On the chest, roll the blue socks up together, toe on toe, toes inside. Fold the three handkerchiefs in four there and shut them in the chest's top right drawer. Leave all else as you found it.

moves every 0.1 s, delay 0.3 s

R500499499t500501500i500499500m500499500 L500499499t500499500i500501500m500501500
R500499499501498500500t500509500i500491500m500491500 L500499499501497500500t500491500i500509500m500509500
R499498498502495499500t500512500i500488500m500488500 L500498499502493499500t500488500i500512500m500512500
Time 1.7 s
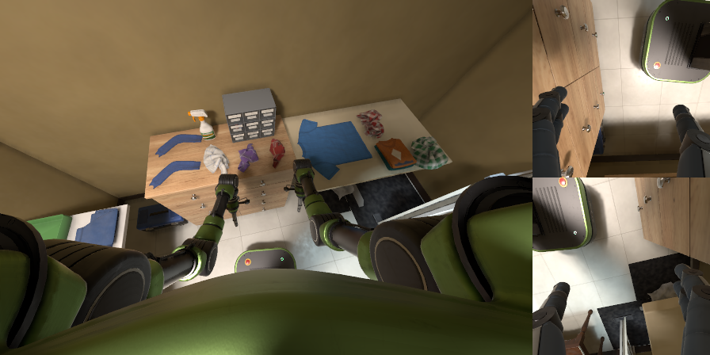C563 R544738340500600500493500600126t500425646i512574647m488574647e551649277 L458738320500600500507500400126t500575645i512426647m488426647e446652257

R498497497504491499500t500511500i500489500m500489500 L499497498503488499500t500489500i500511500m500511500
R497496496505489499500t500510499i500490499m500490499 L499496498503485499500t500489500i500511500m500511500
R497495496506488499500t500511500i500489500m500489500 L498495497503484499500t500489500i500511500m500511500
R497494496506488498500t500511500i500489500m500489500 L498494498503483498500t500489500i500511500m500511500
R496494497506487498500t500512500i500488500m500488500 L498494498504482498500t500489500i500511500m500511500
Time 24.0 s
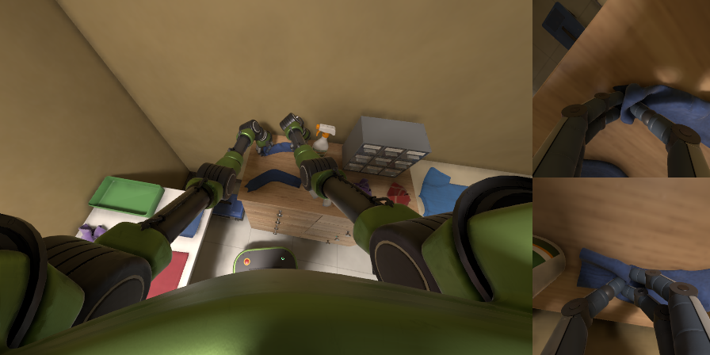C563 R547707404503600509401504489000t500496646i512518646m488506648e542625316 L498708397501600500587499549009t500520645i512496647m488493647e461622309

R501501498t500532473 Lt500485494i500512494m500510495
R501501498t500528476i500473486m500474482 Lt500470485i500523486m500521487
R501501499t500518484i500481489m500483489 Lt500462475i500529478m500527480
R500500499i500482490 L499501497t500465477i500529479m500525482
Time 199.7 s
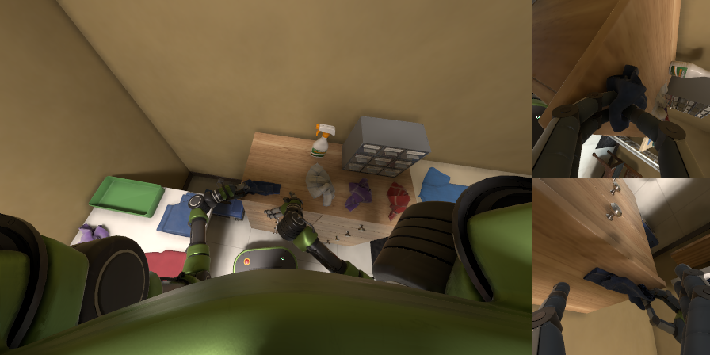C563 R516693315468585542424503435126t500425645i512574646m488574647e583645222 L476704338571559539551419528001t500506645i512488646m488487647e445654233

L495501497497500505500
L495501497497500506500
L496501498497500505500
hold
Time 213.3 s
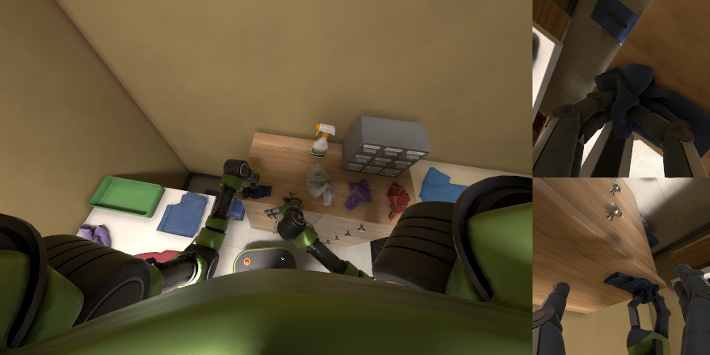C563 R515693315468585542424503435126t500425645i512574646m488574647e583645222 L476705336479597492592522533007t500513644i512487647m488489647e447653252

L507479502
L508480502
L509481503
L510482504499500501500
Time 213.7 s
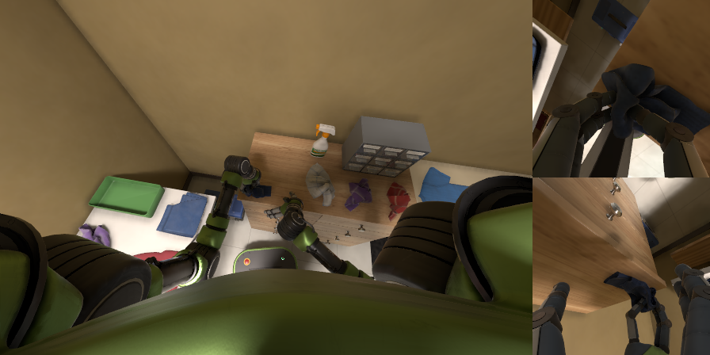C563 R515693315468585542424503435126t500425645i512574646m488574647e583645222 L477700337479597492592522533007t500513644i512487647m488489647e447653254

L510483504
L510484504
L509485503
L507490502
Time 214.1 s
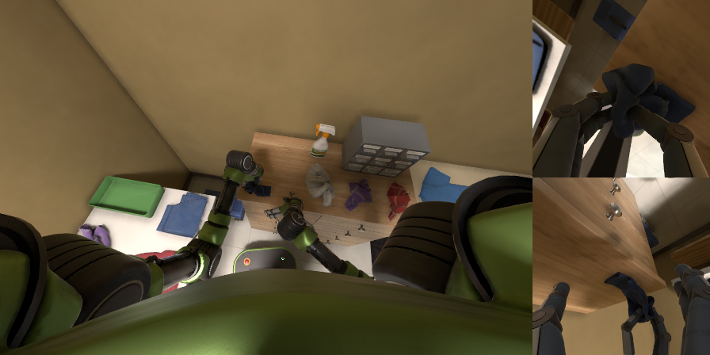C563 R515693315468585542424503435126t500425645i512574646m488574647e583645222 L480693338478597492591523533007t500513644i512487647m488489647e449652257

L504494500
hold
hold
hold
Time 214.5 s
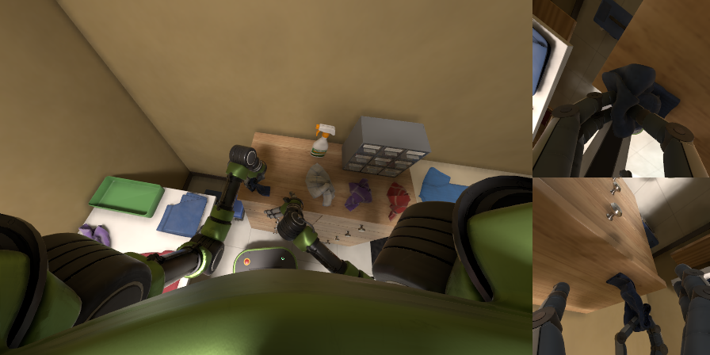C563 R515693315468585542424503435126t500425645i512574646m488574647e583645222 L483689339477597491591524533007t500512644i512487647m488489647e450652260

L501492504500500502500
L503485508500499503500
L504478512499499504500
L505475513498499504500
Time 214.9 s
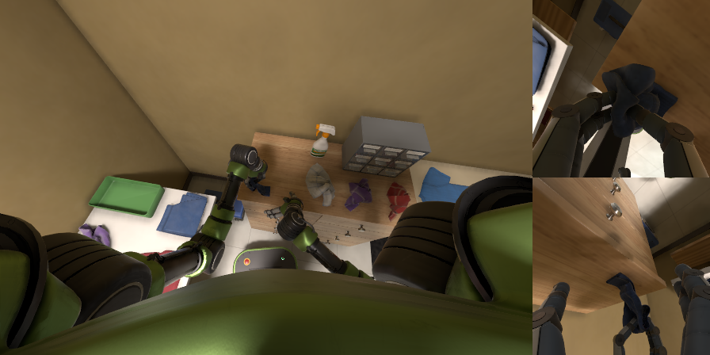C563 R515693315468585542424503435126t500425645i512574646m488574647e583645222 L484688339477597491591524533007t500512644i512487647m488489647e451652260

L506475515498499504500
L506477517498499505500
L507481519498499505500
L507486520498499505500
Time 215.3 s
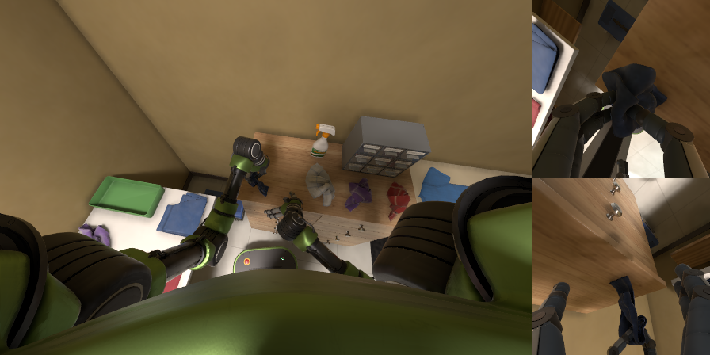C563 R515693315468585542424503435126t500425645i512574646m488574647e583645222 L485683343474596490590528533007t500512644i512487647m488489647e453650266

L507492522498500505500t500481491
L507496524498500506500
L507498526498500506500
L506499527498500506500
